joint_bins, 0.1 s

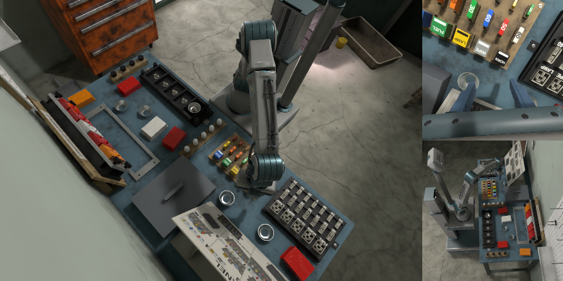R joints -24 22 23 93 -9 68 17, 437 330 93, 0 -1 -100, -53 85 -1, 60. Torso joints 368. Base. Camera 713 377 873, -36 -30 -88, -71 70 5

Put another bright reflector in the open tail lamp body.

118 141 125 107 125 137 144 139 128 128 128 128
